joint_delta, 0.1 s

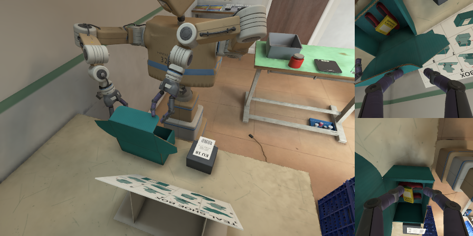R joints 110 22 -105 85 -71 21 -24, 455 -154 162, 3 22 -97, -100 2 -2, 37, tips 0 -27 147, 0 26 147. L joints 128 14 -107 105 -61 -5 63, 500 73 280, 59 -20 -78, 45 88 12, 40, tips 0 28 146, 0 -29 147. Torso joints 477. Base. Camera 908 323 735, -66 -27 -70, -36 93 -3

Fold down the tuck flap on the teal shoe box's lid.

R601497441513499541507469t500510497i500489496 L514516474387507673267471t500483495i500526491 T501 B500500500
